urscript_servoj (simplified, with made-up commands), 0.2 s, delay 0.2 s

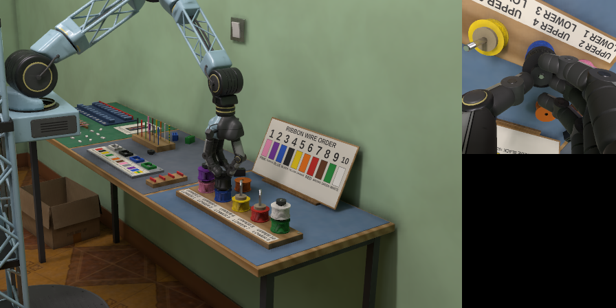R joints -6 54 -56 112 61 50 159, 563 -350 119, 1 0 -100, -46 89 0, 19, tips 0 -19 175, 30 8 174, 0 23 179, -30 10 175. Torso joints 523. Base. Camera -385 -2140 821, 45 84 -31, 88 -47 1
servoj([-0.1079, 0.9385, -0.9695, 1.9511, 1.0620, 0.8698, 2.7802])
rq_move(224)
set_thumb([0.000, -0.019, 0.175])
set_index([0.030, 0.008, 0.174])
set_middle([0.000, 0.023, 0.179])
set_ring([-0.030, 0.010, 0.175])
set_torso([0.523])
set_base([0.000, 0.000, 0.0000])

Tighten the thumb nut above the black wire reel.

servoj([-0.1051, 0.9430, -0.9713, 1.9541, 1.0608, 0.8746, 2.7921])
rq_move(220)
set_thumb([0.000, -0.020, 0.175])
set_index([0.030, 0.009, 0.174])
set_middle([0.000, 0.024, 0.179])
set_ring([-0.030, 0.011, 0.175])
set_base([0.000, 0.000, 0.0001])
